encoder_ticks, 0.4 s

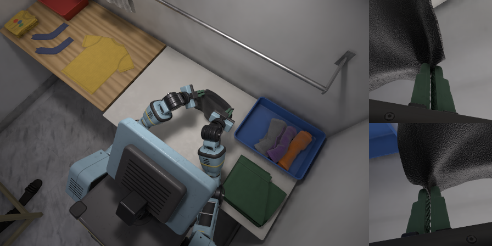R joints 66 -10 -31 90 -17 -79 29, 672 -18 270, 88 1 -48, -2 100 -1, 4. L joints 67 17 -24 100 23 -76 -18, 676 162 270, 81 -23 -54, 51 72 46, 4. Torso joints 448. Base. Camera 218 -130 1267, 25 25 -94, 61 -79 -5
2799,1936,1700,3067,1859,1147,2382,4,2806,2241,1773,3183,2307,1179,1839,4,448,0,0,2048

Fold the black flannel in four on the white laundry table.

2857,1927,1723,2934,1877,1229,2387,4,2858,2223,1770,3053,2322,1247,1795,4,448,0,0,2048
